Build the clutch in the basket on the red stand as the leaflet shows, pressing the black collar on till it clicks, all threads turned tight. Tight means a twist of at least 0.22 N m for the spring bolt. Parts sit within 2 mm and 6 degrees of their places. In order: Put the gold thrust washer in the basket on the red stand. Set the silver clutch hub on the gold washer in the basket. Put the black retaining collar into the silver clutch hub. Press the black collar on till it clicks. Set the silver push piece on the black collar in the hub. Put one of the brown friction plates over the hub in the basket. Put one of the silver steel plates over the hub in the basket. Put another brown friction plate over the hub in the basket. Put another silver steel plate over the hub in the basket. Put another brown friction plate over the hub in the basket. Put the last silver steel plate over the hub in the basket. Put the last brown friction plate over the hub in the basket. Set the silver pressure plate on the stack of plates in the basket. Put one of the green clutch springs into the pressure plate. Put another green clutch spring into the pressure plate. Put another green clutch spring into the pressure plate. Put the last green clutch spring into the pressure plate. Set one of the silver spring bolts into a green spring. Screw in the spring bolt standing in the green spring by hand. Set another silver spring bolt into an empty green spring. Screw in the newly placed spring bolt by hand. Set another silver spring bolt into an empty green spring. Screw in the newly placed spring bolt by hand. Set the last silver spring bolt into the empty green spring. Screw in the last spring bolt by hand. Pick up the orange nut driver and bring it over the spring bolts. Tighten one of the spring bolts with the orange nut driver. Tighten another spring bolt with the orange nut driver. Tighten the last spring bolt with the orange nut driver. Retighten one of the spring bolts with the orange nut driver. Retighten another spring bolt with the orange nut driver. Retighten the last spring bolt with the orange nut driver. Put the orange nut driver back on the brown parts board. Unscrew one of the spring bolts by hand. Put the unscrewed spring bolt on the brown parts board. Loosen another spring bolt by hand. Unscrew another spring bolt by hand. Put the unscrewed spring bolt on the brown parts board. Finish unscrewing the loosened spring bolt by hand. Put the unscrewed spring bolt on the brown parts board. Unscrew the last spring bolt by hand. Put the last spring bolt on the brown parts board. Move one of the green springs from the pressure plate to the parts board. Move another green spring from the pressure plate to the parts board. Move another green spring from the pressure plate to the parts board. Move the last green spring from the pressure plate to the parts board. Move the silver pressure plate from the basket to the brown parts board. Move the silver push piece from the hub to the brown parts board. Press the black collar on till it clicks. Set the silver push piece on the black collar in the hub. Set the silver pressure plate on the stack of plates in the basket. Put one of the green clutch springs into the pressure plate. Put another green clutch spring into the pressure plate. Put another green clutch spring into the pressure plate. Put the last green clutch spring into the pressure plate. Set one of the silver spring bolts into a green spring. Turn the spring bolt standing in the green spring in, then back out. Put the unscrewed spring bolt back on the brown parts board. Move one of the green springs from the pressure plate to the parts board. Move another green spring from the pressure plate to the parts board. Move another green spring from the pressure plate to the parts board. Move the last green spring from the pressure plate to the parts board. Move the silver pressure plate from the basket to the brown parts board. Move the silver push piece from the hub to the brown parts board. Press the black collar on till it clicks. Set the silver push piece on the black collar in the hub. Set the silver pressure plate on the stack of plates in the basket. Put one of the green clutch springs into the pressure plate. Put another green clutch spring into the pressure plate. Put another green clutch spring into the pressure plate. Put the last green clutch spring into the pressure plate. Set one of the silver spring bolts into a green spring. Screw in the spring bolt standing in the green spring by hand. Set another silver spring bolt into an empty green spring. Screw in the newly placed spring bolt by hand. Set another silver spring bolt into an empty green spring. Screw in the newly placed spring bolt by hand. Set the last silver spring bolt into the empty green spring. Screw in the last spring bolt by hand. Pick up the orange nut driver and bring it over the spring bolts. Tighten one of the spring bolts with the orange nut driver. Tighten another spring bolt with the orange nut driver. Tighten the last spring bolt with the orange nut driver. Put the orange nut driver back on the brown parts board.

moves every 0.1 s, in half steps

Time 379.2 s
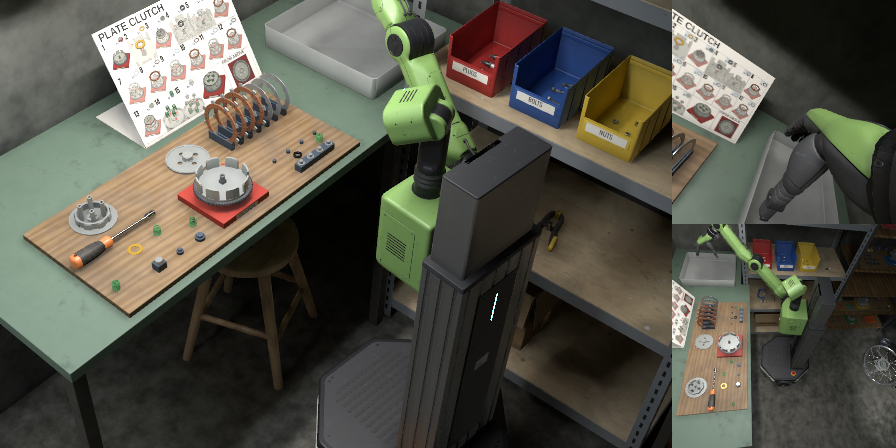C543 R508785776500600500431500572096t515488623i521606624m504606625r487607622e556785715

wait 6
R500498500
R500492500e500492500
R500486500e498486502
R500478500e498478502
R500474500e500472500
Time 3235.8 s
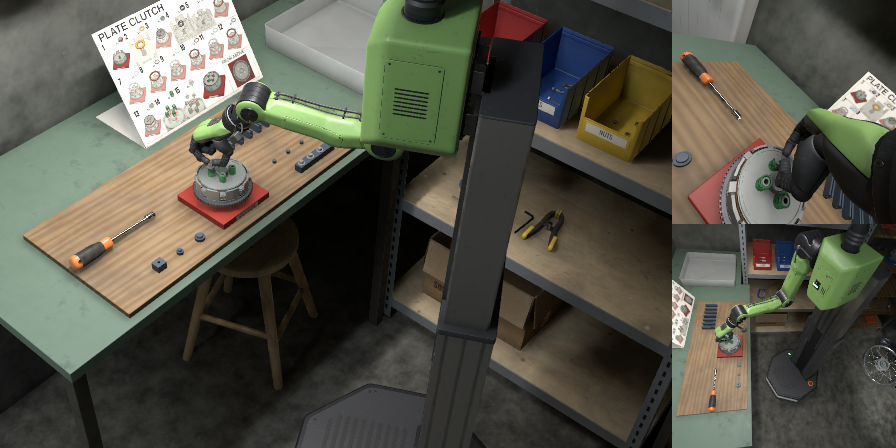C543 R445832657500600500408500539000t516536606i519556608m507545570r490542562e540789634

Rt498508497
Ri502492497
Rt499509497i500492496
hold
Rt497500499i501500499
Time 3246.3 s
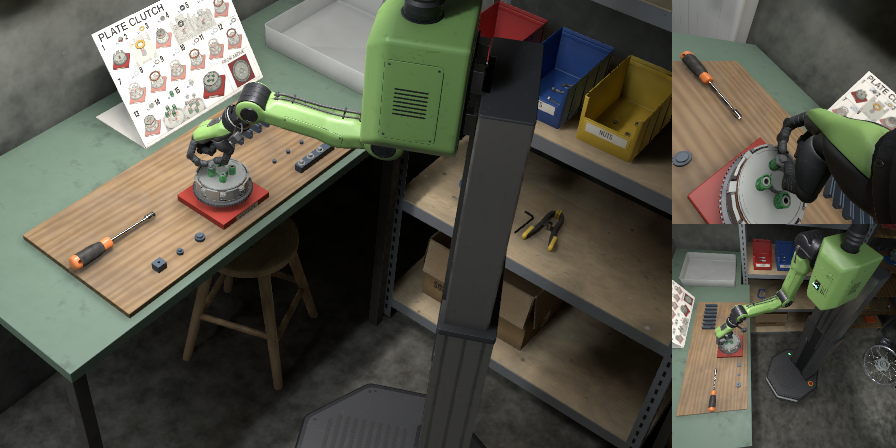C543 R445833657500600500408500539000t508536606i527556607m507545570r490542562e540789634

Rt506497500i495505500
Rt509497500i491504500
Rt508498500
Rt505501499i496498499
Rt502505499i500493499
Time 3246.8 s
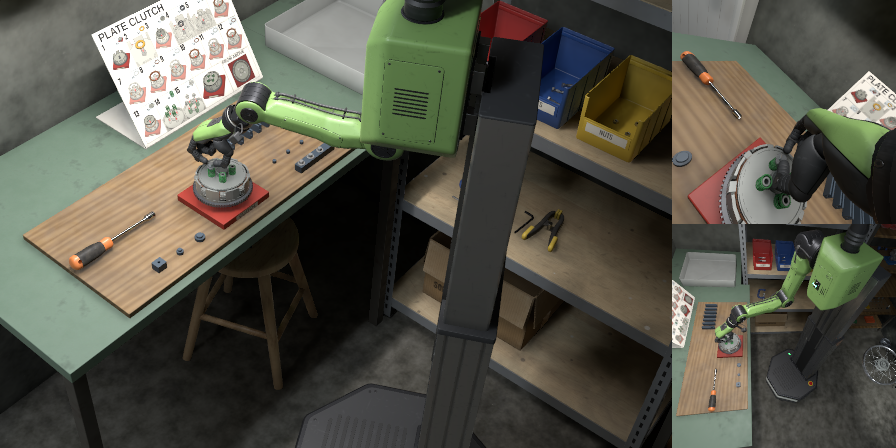C543 R445832657500600500408500539004t518533605i519560607m507545570r490542562e540789634

Rt501508498i501490498
Rt499507498i501491498
hold
Rt499507497
Rt499507497i502493496
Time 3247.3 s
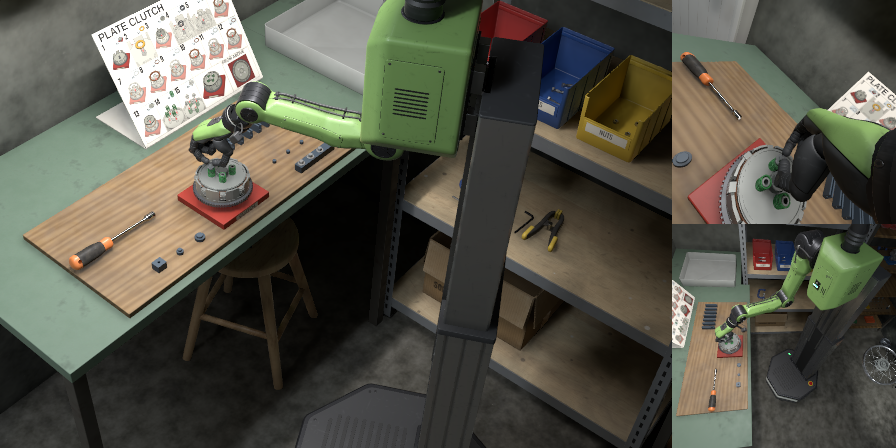C543 R445832657500600500408500539000t517536606i519556608m507545570r490542562e540789634

Rt499507497
Rt498508497i503493496
hold
Rt498509497i501492497
hold
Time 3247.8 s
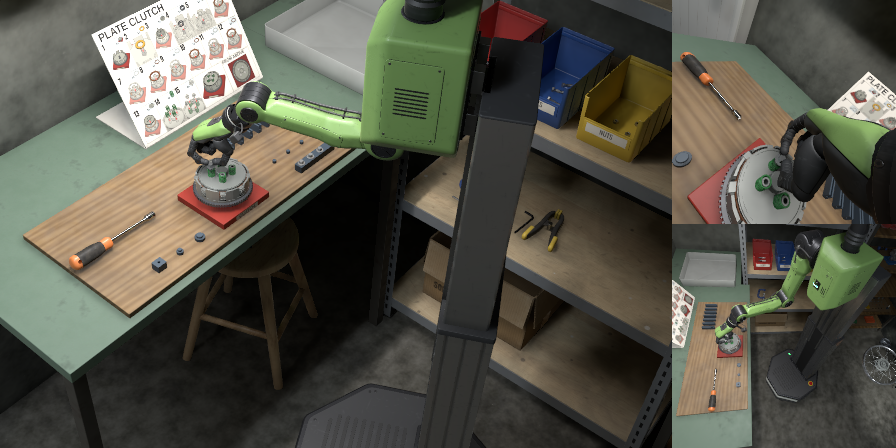C543 R445832657500600500408500539000t513537606i523555608m507545570r490542562e540789634

Rt497501500i502498500
Rt496499499i504501499
Rt496498499i504502499
Rt499497500i502504500
Rt504497500i497504500
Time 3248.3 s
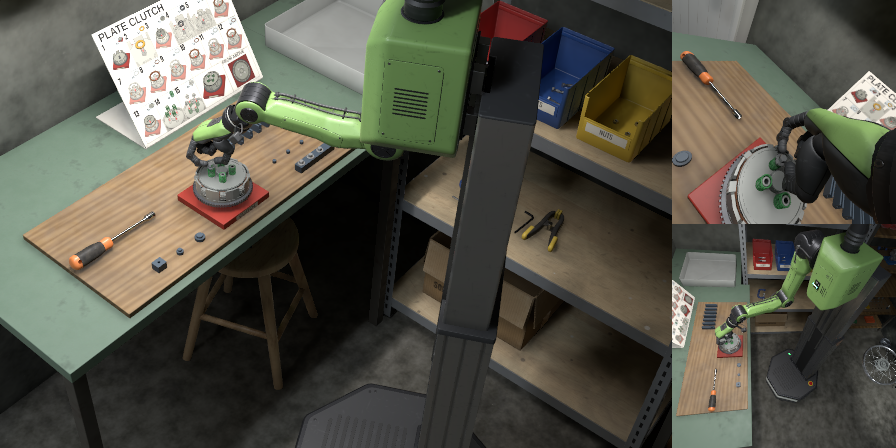C543 R445833657500600500408500539000t508536606i527557608m507545570r490542562e540789634

Rt509497500i493504500
Rt509498500i491503500
Rt506500500i494500500
Rt503503499i498495499
Rt501507498i501491498
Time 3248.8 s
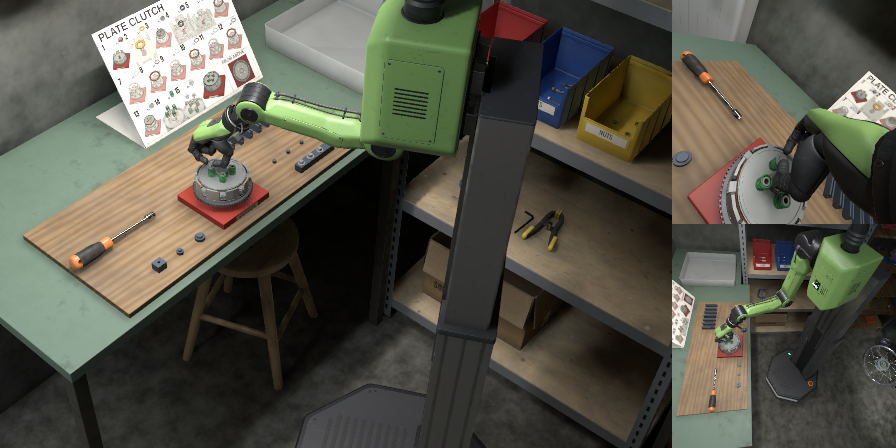C543 R445832657500600500408500539003t518534606i518559608m507545570r490542562e540789634

Rt501508497i502491497
Rt499506498
Rt498507497i501493496
Ri501492496
Rt498507497i502492496
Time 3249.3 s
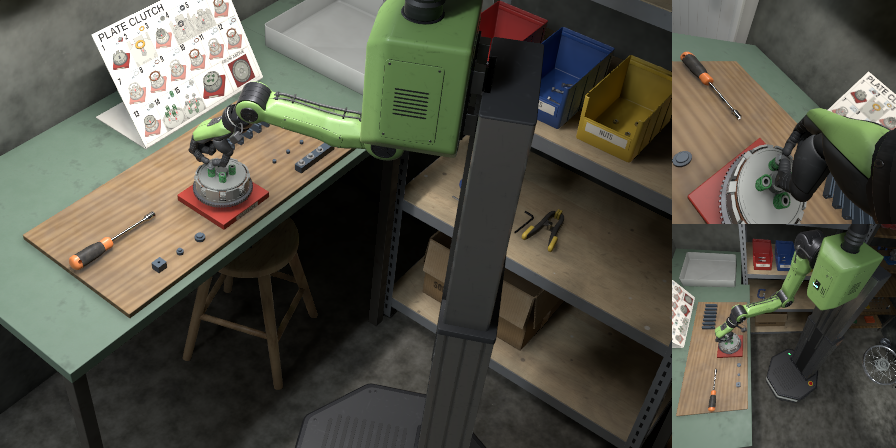C543 R445832657500600500408500539000t516536606i519556607m507545570r490542562e540789634

Rt499507497
Rt498508497i502492497
Ri501492497
Rt499509497
hold
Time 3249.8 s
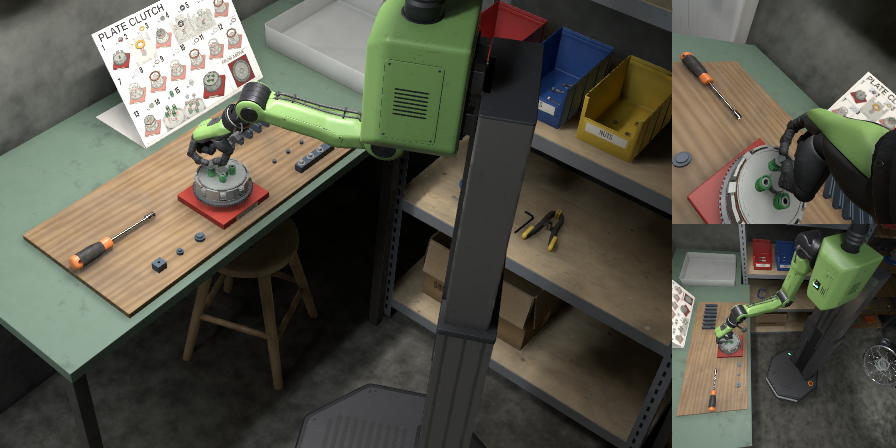C543 R445832657500600500408500539000t512537606i524555608m507545570r490542562e540789634

Rt497500499i503500499
Rt496498499i504502499
Rt497497499i503503499
Rt502496500i499505500
Rt507497500i494505500
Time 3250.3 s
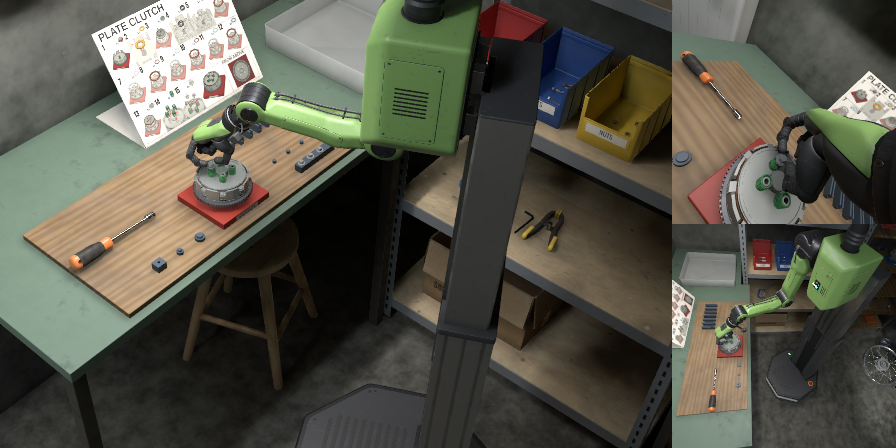C543 R445833657500600500408500539001t508535605i527557607m507545570r490542562e540789634

Rt510497500i492504500
Rt508499500i493501500
Rt504502499i497496499
Rt501506499i500492499
Rt500508498i501490498
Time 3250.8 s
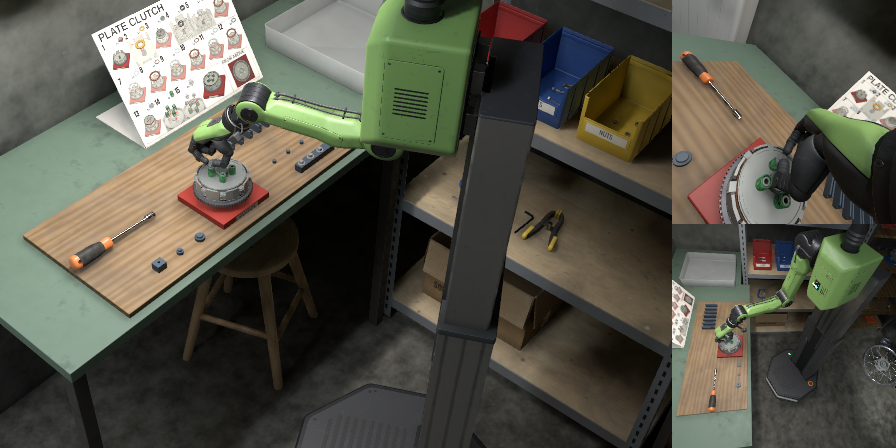C543 R445832657500600500408500539001t518535605i519557607m507545570r490542562e540789634

Rt499507499i501492498
Rt499507498
Rt499507497i502493496
Rt499507497
Ri502493496
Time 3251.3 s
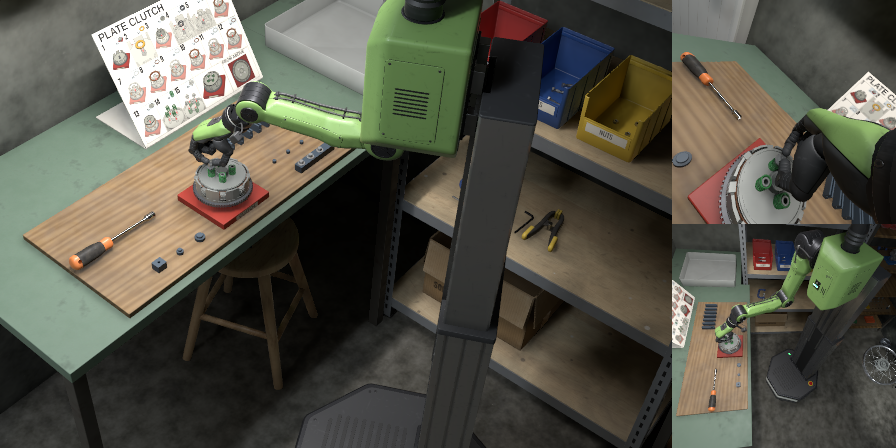C543 R445832657500600500408500539000t516536606i520556608m507545570r490542562e540789634

Rt498508497i502493496
Ri502492496
hold
Rt499508496
Rt497501500i502499500
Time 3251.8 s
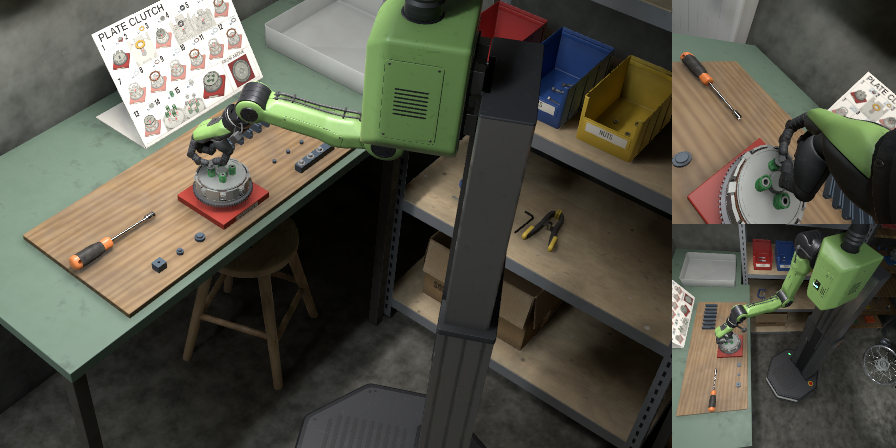C543 R445832657500600500408500539000t512537606i524554608m507545570r490542562e540789635

Rt495498500i503502500
Ri503503500
Rt500497500i501504500
Rt506497499i496504500
Rt509497499i492504500
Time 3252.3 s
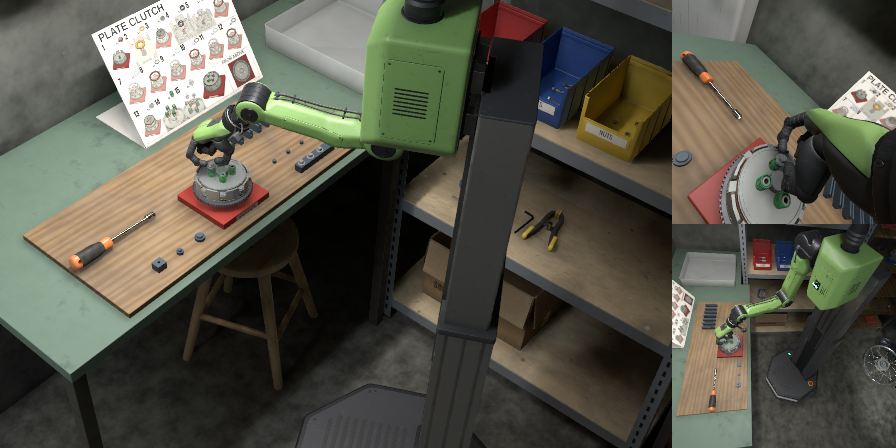C543 R445833657500600500408500539002t510535606i526558608m507545570r490542562e540789634

Rt509498500i492503500
Rt505501500i495499499
Rt503504499i499494498
Rt501507498i501490498
Rt499507498i501491498
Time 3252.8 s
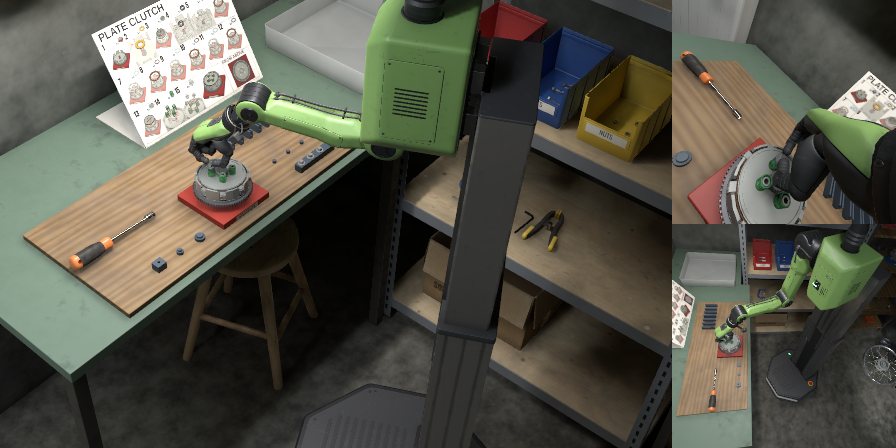C543 R445832657500600500408500539001t519535605i519557607m507545570r490542562e540789634

hold
Rt499507497i501493497
Ri502493496
Rt500507496
Rt499507497
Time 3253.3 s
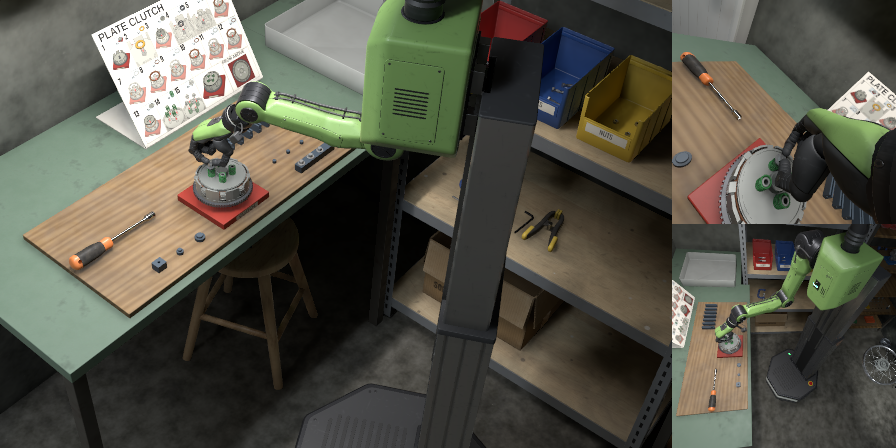C543 R445832657500600500408500539000t516535606i520556608m507545570r490542562e540789634

hold
hold
Ri501493497
Ri501494497
Rt500503498i502497498
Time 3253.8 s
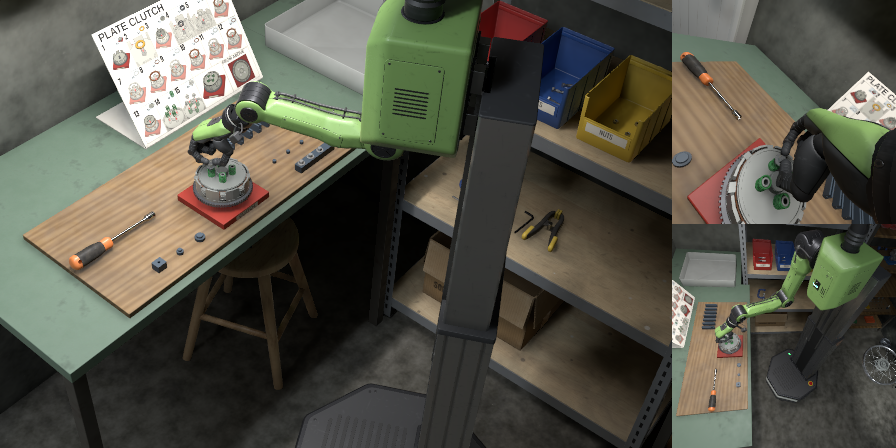C543 R445832657500600500408500539000t515536606i521556608m507545570r490542562e540789635

Rt498500499i503502499
Rt497498500i503504500
Rt498497500i500504500
Rt501497500i498503500
Rt504498500i496502500
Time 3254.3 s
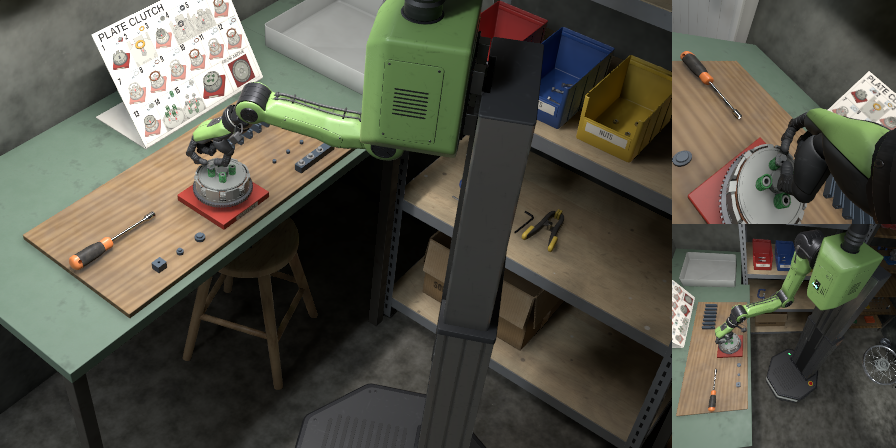C543 R445833657500600500408500539003t513534605i523560607m507545570r490542562e540789634

Rt505499500i496501500
Rt499500500i501500500
Rt500499500i500501500m500499503r500499503
Rt501499501i498502500m499499505r500499504
Rr500499504
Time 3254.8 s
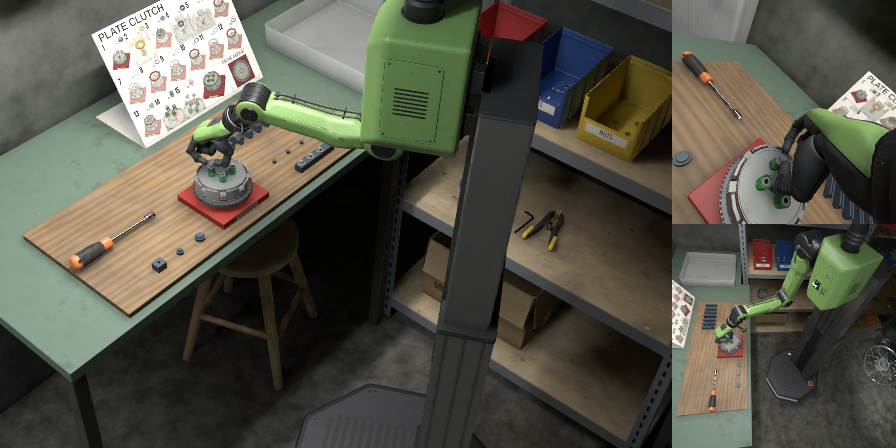C543 R445832657500600500408500539005t516532606i520561607m506544572r490541564e540789634

Ri498500500
hold
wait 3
Rt500505500i500495500
hold
Ri500495500
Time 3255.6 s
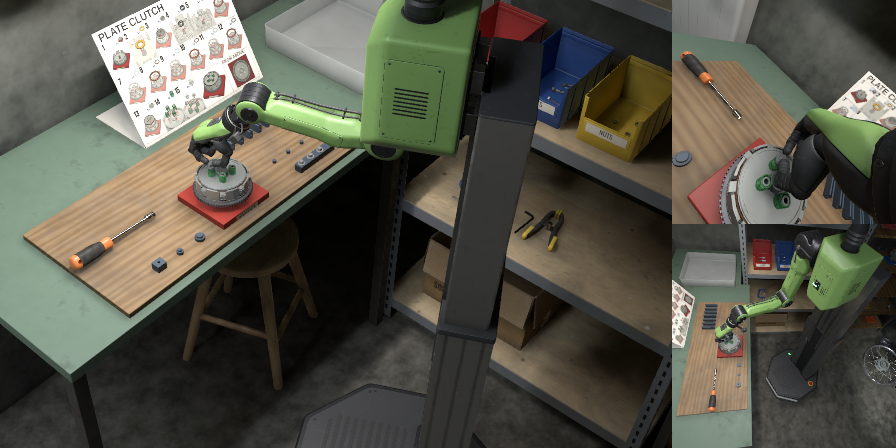C543 R445832657500600500408500539000t517535607i518558608m506543574r490541566e540789634

Rt500501500i501495500
Rt500498499i500499499
Rt501501498i501497498m500500498r500500498
Rm500500497r500500497
Rt500503499i500497499
Ri500497499m500500497r500500497
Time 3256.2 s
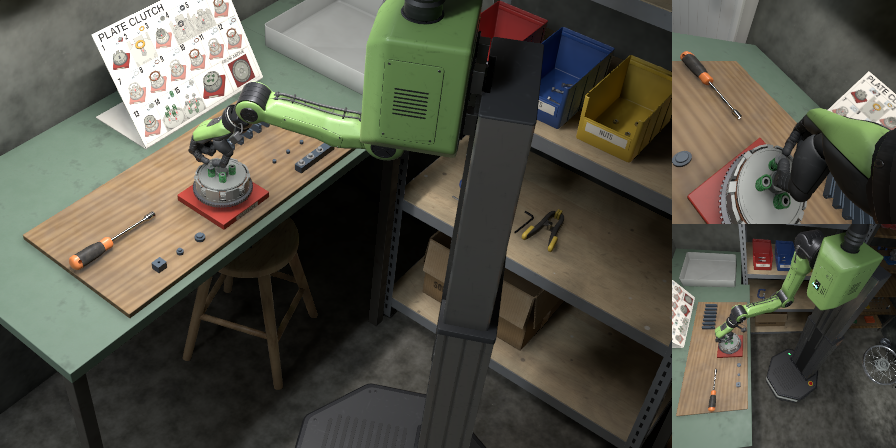C543 R445832657500600500408500539000t518535606i519556607m506544572r490541564e540789634

Rt500503499m500500497r500500497
Ri501496499m500500497
Rm500500497r500500497
Ri501496498m500500497
Rt500504499m500500497r500501497
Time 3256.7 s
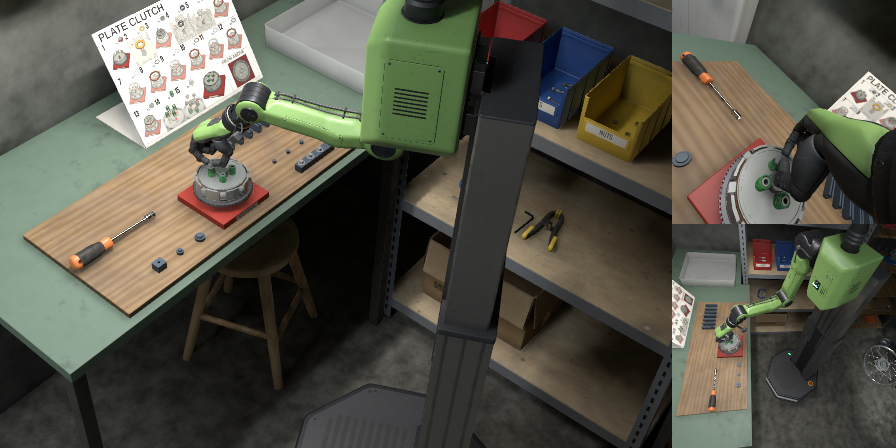C543 R445832657500600500408500539000t518535606i519556608m506544567r490541559e540789634

Rt500505498i500495497m500500497
Rr500501498
Ri501495497m500501498r500501498
hold
R500500500r500501499
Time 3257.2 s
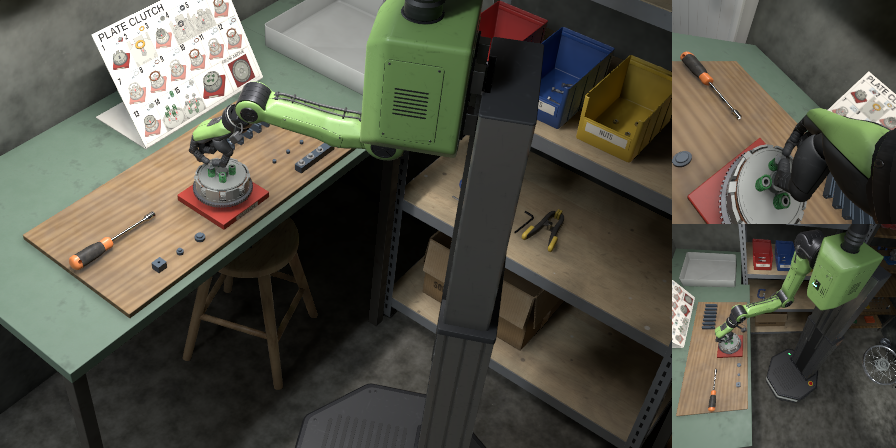C543 R445832657500600500408500539000t518535606i519556608m506545563r490542556e540789634

R502498498
R502496498
hold
R500496500
hold
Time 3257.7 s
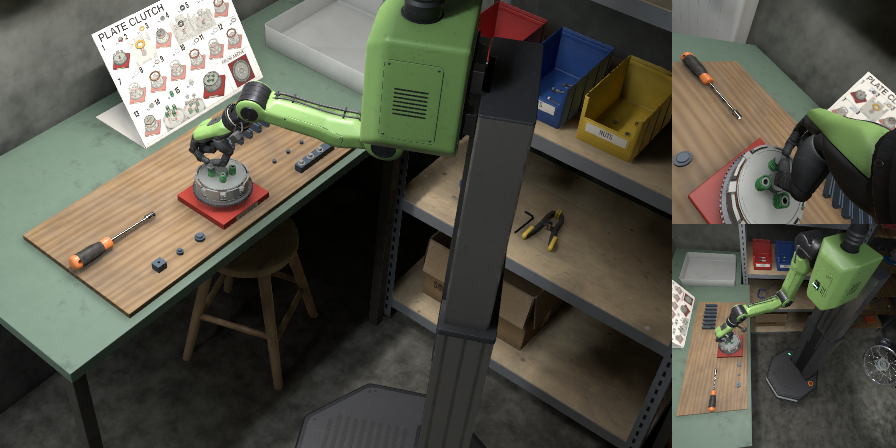C543 R445832657500600500408500539000t517536606i519556608m506545563r490543556e540789634

hold
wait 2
R500488498502498504500
R504478500
R514476507502502506500
R527484519502506504500
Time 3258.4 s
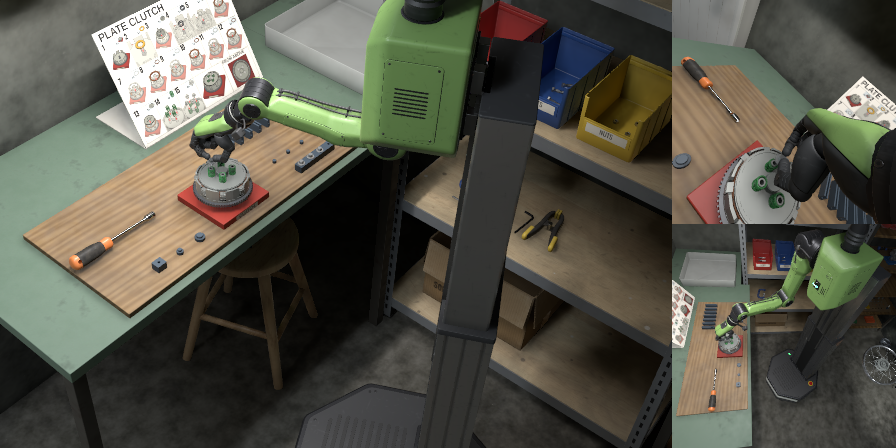C543 R446828657497600501408497539000t517536606i519556608m506545563r490543556e542789635

R550500535502512504500
R571516548502518502500
R581528560502520500500
R582534566502520500500
R580538568500520500500
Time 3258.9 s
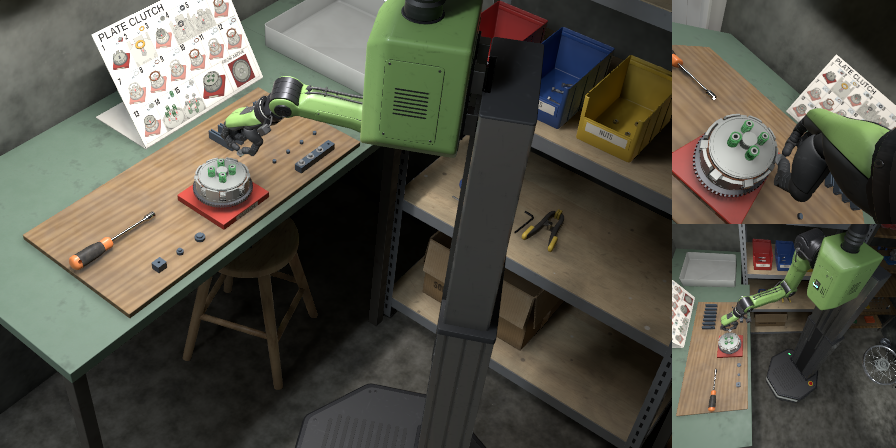C543 R463832670496600504415495552000t517536606i519556608m506545563r490543556e559786646

R580540570500522500500
R580536570500522500500
R582532572500520500500
R582526572500520500500
R584524571500520498500
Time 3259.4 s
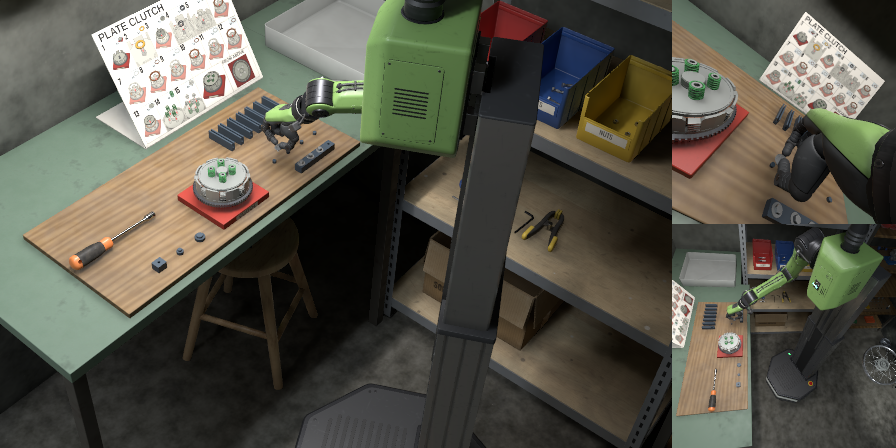C543 R484841687497600504426495567000t517536606i519556608m506545563r490543556e576776660

R586520569498520498500
R588516565498520498500
R587512555498520498500
R583512545496518496500
R564510530498514496500
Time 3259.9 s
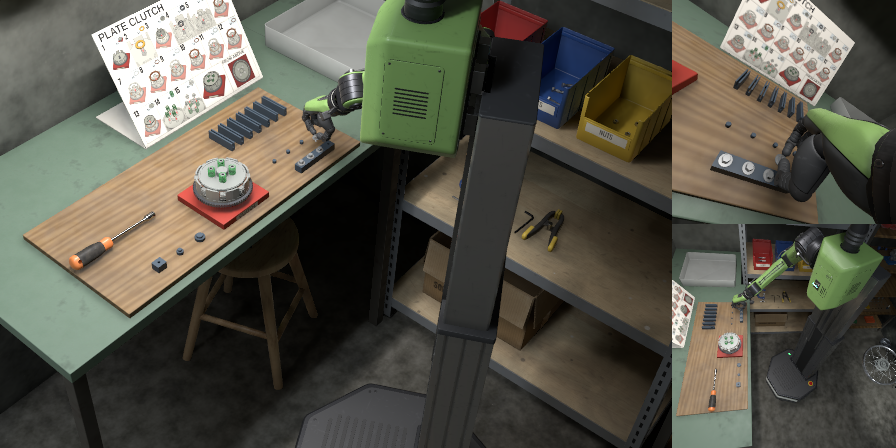C543 R506846702499600501438498579000t517536606i519556608m506545563r490543556e587762672

R541508516498510498500
R518504507
hold
hold
hold
hold
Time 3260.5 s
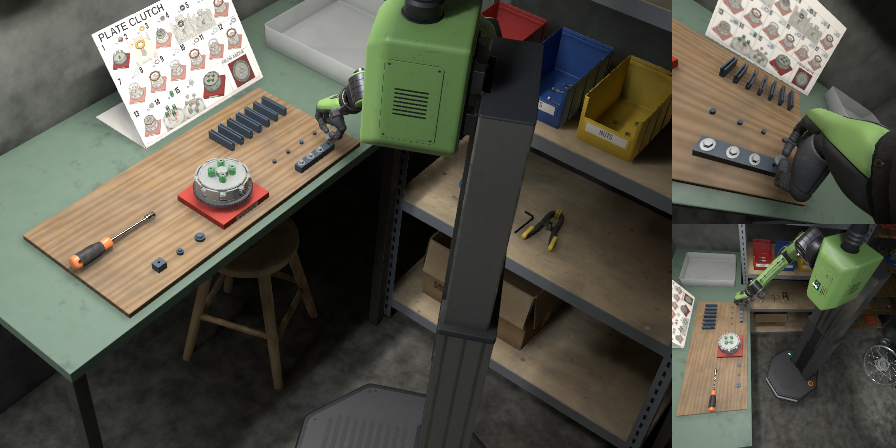C543 R512847705500600500442500581000t517536606i519556608m506545563r490543556e588759674

R500500498502496500500
R498502498502490500500
R498504500504482500500
R498506500504478500500
R500506500504478500500
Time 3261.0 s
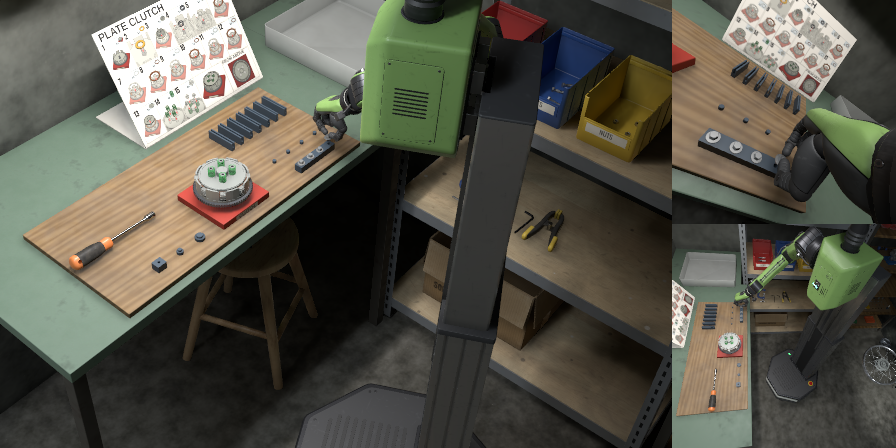C543 R511848705500600502432498573000t517536606i519556608m506545563r490543556e589759674

R500506500504478500500
R498504500504478502500
R498504500506478502500
R500504500506478502500
R500502500506476502500
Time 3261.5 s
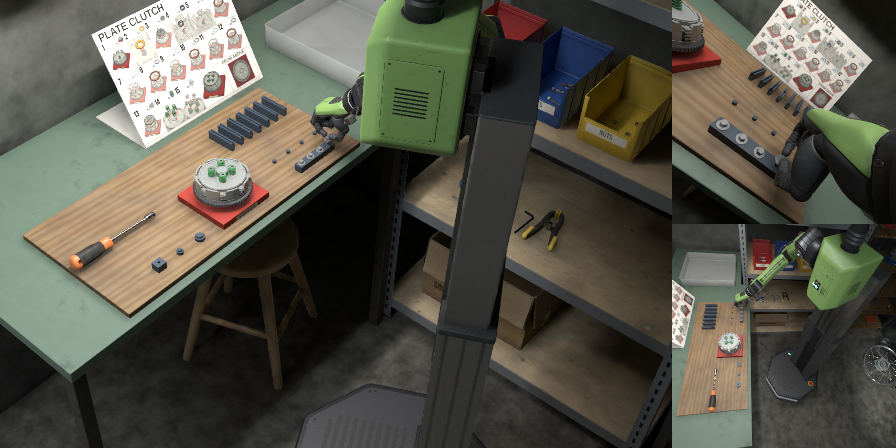C543 R511849705498600507419494558000t517536606i519556608m506545563r490543556e589758674

R500502500506478502500
R500502500506478502500
R500502498506478502500
R500502498508478502500
R500502500508478502500
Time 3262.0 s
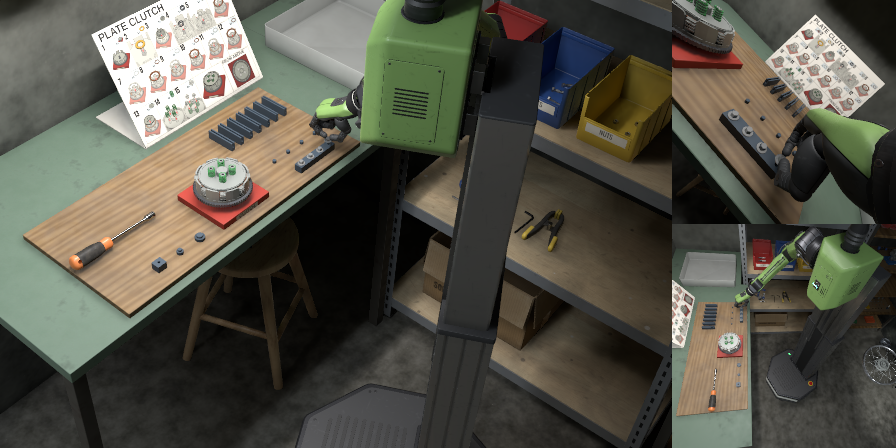C543 R511850705495599513409490540000t517536606i519556608m506545563r490543556e590757675

R500500500508478504500
R502500500508478504500
R502500498508480504500
R502500498508480504500
R502498498508480504500
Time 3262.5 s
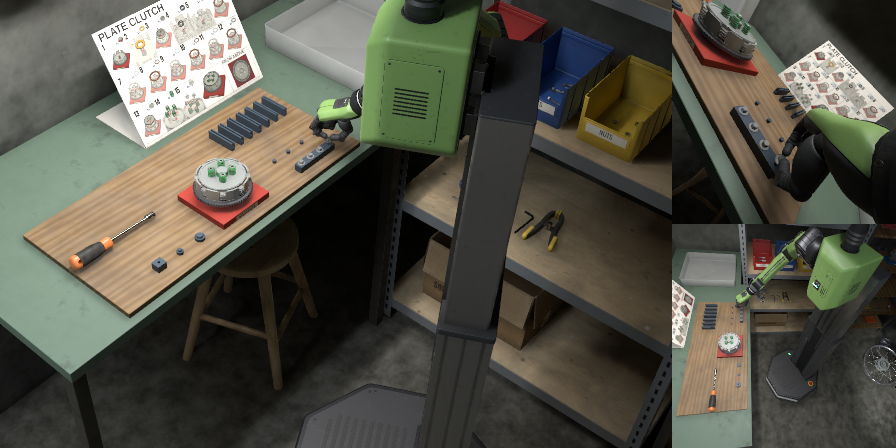C543 R511850705489598518403485521000t517536606i519556608m506545563r490543556e590756675

R502498500508480504500
R502498498508480504500
R502502498506486504500
R502504500504492502500
R500506498
